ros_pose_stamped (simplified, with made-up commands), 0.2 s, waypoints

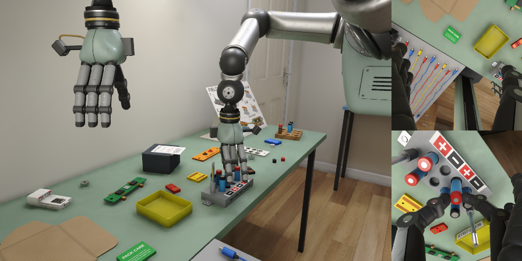R 408 57 92, 1 -1 -100, -65 76 -1, 13, tips 0 -17 144, 23 79 145, 0 13 146, -23 79 145. L 521 400 325, 0 0 -100, 35 -94 0, 126, tips 0 76 145, 23 -74 147, 0 -74 147, -23 -74 147. Base. Camera 129 783 428, 46 -85 -27, -88 -47 -1
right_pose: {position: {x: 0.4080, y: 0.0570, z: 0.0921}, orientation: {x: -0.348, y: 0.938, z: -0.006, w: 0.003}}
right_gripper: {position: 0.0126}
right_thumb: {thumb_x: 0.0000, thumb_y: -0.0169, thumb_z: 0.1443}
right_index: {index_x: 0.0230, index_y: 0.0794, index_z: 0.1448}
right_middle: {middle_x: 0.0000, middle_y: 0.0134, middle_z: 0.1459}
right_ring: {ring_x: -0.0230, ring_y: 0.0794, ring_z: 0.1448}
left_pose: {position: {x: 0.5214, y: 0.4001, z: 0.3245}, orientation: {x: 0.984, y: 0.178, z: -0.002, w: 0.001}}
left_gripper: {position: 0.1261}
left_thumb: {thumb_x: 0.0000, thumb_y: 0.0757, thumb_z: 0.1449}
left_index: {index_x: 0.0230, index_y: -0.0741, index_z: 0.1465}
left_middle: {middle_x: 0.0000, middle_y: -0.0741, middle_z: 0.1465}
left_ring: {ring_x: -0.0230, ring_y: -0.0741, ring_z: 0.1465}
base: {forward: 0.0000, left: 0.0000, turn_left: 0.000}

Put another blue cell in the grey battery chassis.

right_pose: {position: {x: 0.4080, y: 0.0570, z: 0.0821}, orientation: {x: -0.349, y: 0.937, z: 0.002, w: 0.001}}
right_gripper: {position: 0.0000}
right_thumb: {thumb_x: 0.0000, thumb_y: -0.0056, thumb_z: 0.1403}
right_index: {index_x: 0.0230, index_y: 0.0801, index_z: 0.1444}
right_middle: {middle_x: 0.0000, middle_y: -0.0037, middle_z: 0.1388}
right_ring: {ring_x: -0.0230, ring_y: 0.0801, ring_z: 0.1444}
left_pose: {position: {x: 0.5214, y: 0.4000, z: 0.3244}, orientation: {x: 0.984, y: 0.178, z: -0.002, w: 0.001}}
